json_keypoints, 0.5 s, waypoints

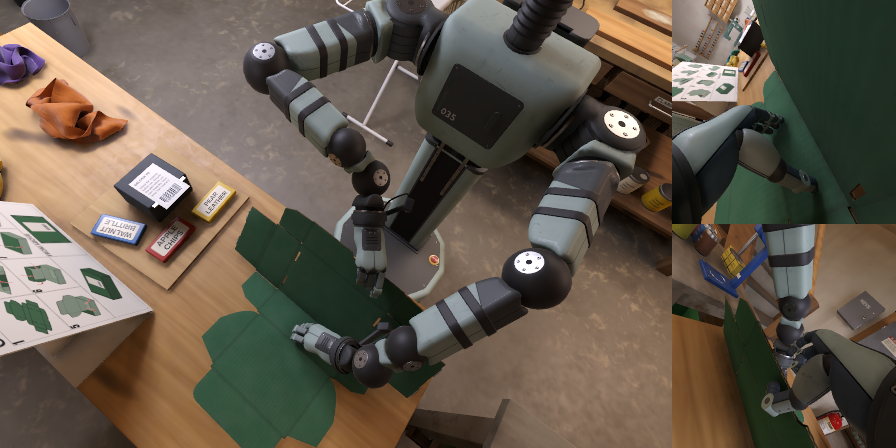R 476 51 171, 32 26 -91, 69 59 41, 28, tips 12 12 90, 13 67 91, 5 37 62, -9 34 56. L 599 42 13, 1 -3 -100, -15 99 -3, 81, tips 12 10 103, 18 -89 104, 3 -91 105, -11 -90 102. Base. Camera 710 69 805, -41 -21 -89, -63 77 11
{"right": {"points": [438.0, 20.0, 280.8, 459.6, 37.3, 161.6, 492.6, 65.7, 181.3], "thumb": [12.5, 11.6, 90.3], "index": [13.0, 67.4, 91.1], "middle": [5.3, 36.6, 62.4], "ring": [-8.6, 33.9, 55.6]}, "left": {"points": [597.0, 44.6, 132.8, 591.1, 91.3, 11.5, 606.6, -8.1, 14.3], "thumb": [12.0, 9.9, 102.8], "index": [17.7, -89.0, 104.3], "middle": [3.4, -90.7, 105.0], "ring": [-10.5, -90.1, 102.1]}, "base": [0.0, 0.0, 0.000]}

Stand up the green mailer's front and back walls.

{"right": {"points": [377.6, 20.2, 213.3, 400.9, 36.4, 94.2, 435.2, 64.0, 114.5], "thumb": [11.2, 11.4, 89.7], "index": [12.9, 67.0, 91.7], "middle": [6.0, 36.6, 62.5], "ring": [-8.6, 33.3, 55.7]}, "left": {"points": [596.2, 43.5, 123.5, 589.1, 87.0, 2.9, 603.8, -3.6, 4.3], "thumb": [15.1, 6.3, 102.9], "middle": [2.3, -89.3, 106.0]}, "base": [-0.1, -0.1, 0.000]}
